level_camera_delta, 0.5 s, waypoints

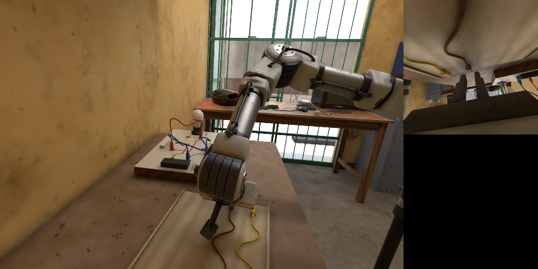R 84 317 464, 21 67 72, -96 0 29, 19. Base. Camera 360, 1 31 95, 100 -3 0

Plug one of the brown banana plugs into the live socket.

R501518503500500500481 B500500500
